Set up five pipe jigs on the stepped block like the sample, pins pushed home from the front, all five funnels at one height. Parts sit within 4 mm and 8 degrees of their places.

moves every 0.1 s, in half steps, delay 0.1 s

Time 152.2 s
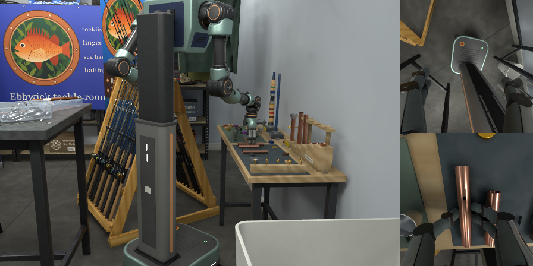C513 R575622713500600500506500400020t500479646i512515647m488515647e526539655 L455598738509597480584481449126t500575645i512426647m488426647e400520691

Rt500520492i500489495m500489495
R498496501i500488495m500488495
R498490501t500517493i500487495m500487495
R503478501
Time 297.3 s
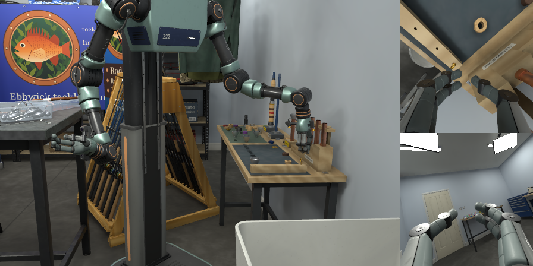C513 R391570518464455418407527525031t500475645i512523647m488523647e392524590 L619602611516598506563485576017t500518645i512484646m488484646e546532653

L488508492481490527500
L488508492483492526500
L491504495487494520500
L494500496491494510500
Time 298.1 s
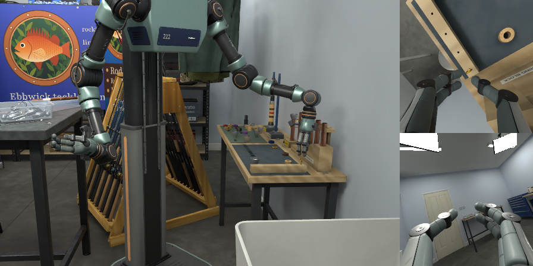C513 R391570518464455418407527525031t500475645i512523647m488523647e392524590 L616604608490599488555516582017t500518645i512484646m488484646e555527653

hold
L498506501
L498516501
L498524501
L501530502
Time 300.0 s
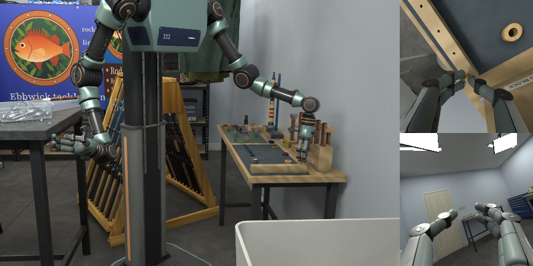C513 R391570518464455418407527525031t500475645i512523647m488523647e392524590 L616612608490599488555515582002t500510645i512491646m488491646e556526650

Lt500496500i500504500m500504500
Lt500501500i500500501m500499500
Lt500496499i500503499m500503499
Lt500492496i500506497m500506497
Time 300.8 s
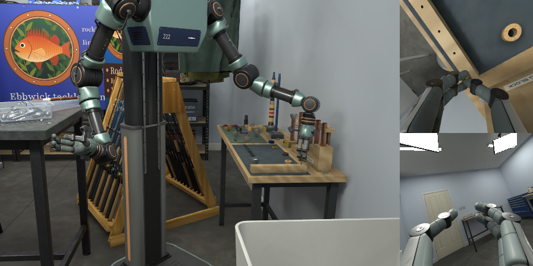C513 R391570518464455418407527525031t500475645i512523647m488523647e392524590 L616611608490599488555515582000t500503643i512497645m488496645e556526650

L500452500501500497500
L500452500503500492500
L501460497506502483500
L505474496509502473500
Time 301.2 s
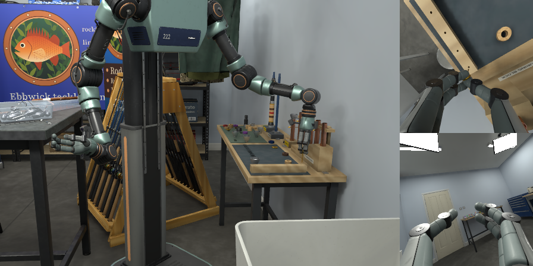C513 R391570518464455418407527525031t500475645i512523647m488523647e392524590 L617602608495599490556511582000t500503643i512497645m488496645e554528654

L504486494509500468500
L503490492509500464500
L502490495509500464500
L500492496509500462500
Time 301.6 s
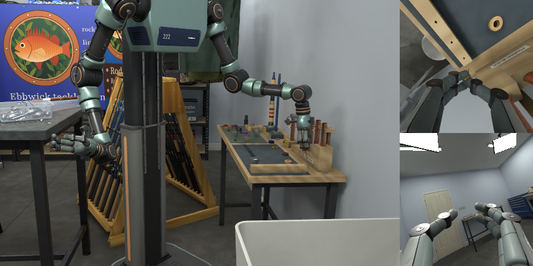C513 R391570518464455418407527525031t500475645i512523647m488523647e392524590 L618599607519598497557492582000t500503643i512497645m488496645e545532656

L497496499509500462500
L494498502509502462500
L495498504509502462500
L493496505507502463500
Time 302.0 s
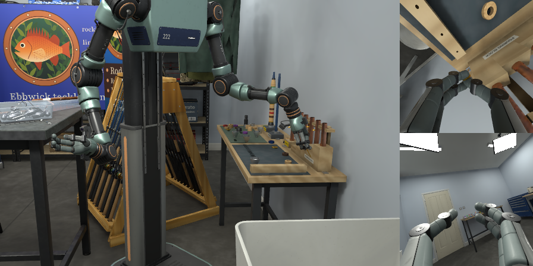C513 R391570518464455418407527525031t500475645i512523647m488523647e392524590 L618598607546589503552471580000t500503643i512497645m488496645e533537657

L491496506507502463500
L491492506507502463500
L491490506509502462500
L490488506509504462500
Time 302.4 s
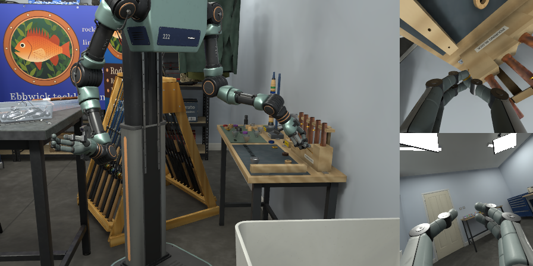C513 R391570518464455418407527525031t500475645i512523647m488523647e392524590 L617596608572569506540451577000t500503643i512497645m488496645e517539656

L490484506507506463500
L490482508507506463500
L489480511507508463500
L490476513506508461500
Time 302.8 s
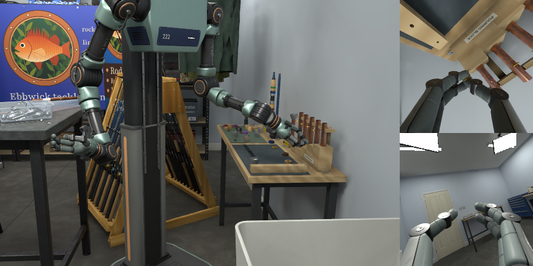C513 R391570518464455418407527525031t500475645i512523647m488523647e392524590 L616592609586550506530439573000t500503643i512497645m488496645e510539657

L493476514507508463500
L493476514509510464500
L496474510508510467500
L507480506504510473500
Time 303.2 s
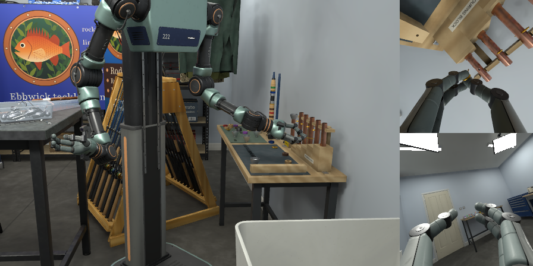C513 R391570518464455418407528525031t500475645i512523647m488523647e392524590 L614587612597525501517429568000t500503643i512497645m488496645e505539659

L521486504503508481500
L527490502503504490500
L522496502
L513498501499500498500
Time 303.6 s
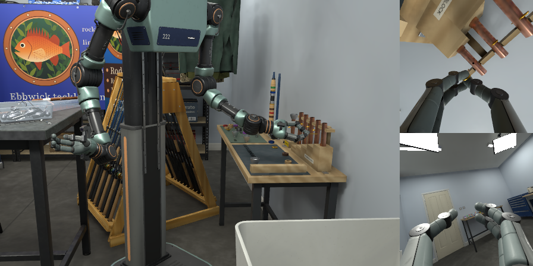C513 R391570518464455418407527525031t500475645i512523647m488523647e392524590 L618584612599513497512426566000t500503643i512497645m488496645e507539661

hold
hold
hold
hold
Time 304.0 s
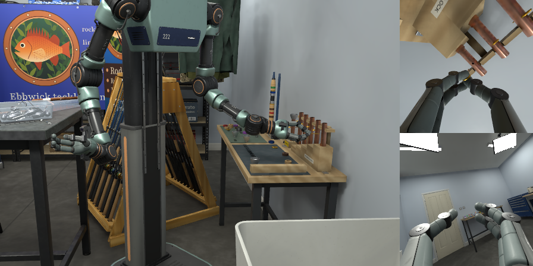C513 R391570518464455418407528525031t500475645i512523647m488523647e392524590 L619584613599513497511426566000t500503643i512497645m488496645e509539661

hold
L503500503500498500500
L507500508500494500500
L513500512500490500500
L518500512500490500500
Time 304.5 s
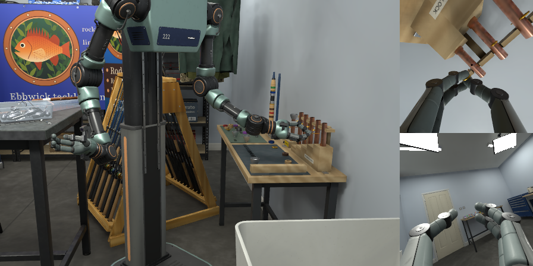C513 R391570518464455418407527525031t500475645i512523647m488523647e392524590 L620584614599513500509426566000t500503643i512497645m488496645e510539660

L518500508499492498500
L515500505
L512498502
L507498501
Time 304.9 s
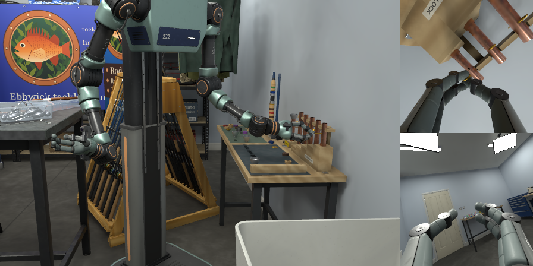C513 R391570518464455418407527525031t500475645i512523647m488523647e392524590 L624584615599512505506426567000t500503643i512497645m488496645e513539658

hold
hold
L503498501
L509498501
L518500502
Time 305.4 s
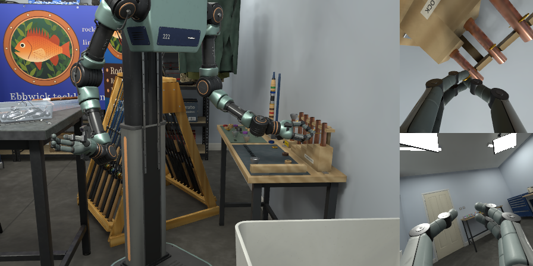C513 R391570518464455418407527525031t500475645i512523647m488523647e392524590 L625584615599512505506426567000t500503643i512497645m488496645e514539658

L523500504
L525498503
L525498503
L520498501
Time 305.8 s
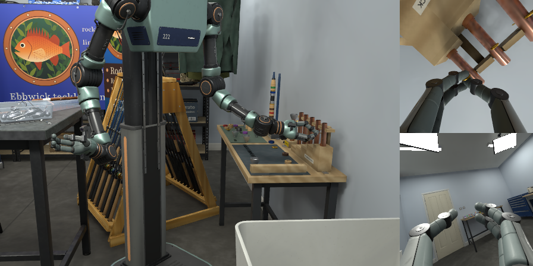C513 R391570518464455418407527525031t500475645i512523647m488523647e392524590 L629584616599512505506426567000t500503643i512497645m488496645e518539658

L511498500
hold
L501498502
hold
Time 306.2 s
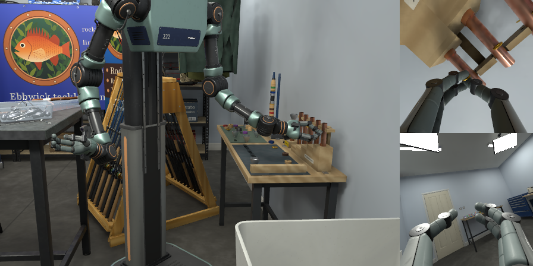C513 R391570518464455418407527525031t500475645i512523647m488523647e392524590 L632584616599512505506426567000t500503643i512497645m488496645e521539657

hold
Lt500495498i500503499m500504499
Lt500498499i500501499m500501499
Lt500501500i500499500m500499500
Lt500502500i500498500m500498500
Lt500504500i500497500m500497500
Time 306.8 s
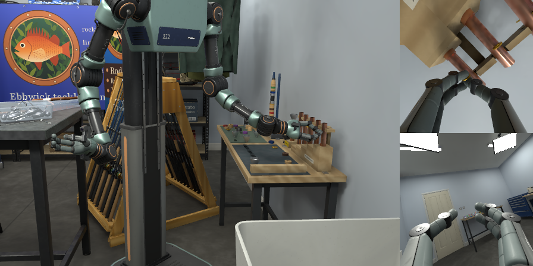C513 R391570518464455418407527525031t500475645i512523647m488523647e392524590 L632584616599512505506426567000t500504644i512496645m488495645e521539657

Lt500504500i500495500m500496500
Lt500510501i500490501m500491501
Lt500510501i500491501m500491501
Lt500508501i500493501
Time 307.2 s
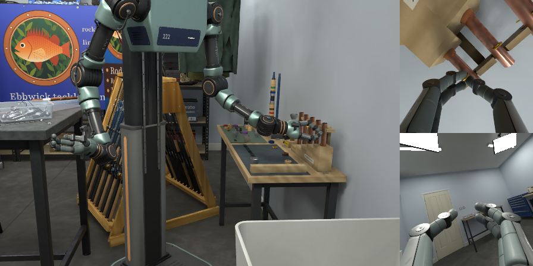C513 R391570518464455418407527525031t500475645i512523647m488523647e392524590 L632584616599512505506426567004t500511644i512490645m488489646e521539657

Li500496501
L498500501503500501500t500502501
L491500499512500502500m500499500
L482500498520500501500
